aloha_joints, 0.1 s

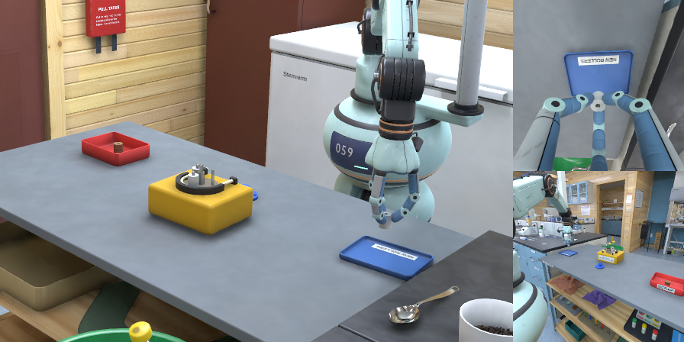R joints -35 56 56 -3 62 -28, 545 384 98, 2 1 -100, 44 90 2, 16, tips 0 -16 146, 13 8 145, -14 9 145. Torso joints 312. Base. Camera 1761 1098 680, -72 -61 -35, -66 75 5
[-0.610, 0.969, 0.986, -0.057, 1.091, -0.482, 0.11, 0.000, -0.016, 0.146, 0.013, 0.008, 0.145, -0.014, 0.009, 0.145, 0.312, 0.000, 0.000, 0.000]

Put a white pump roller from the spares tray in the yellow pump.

[-0.588, 0.836, 1.118, -0.080, 1.032, -0.492, 0.01, 0.000, 0.001, 0.136, -0.009, -0.005, 0.130, 0.008, -0.005, 0.131, 0.312, 0.000, 0.000, 0.000]
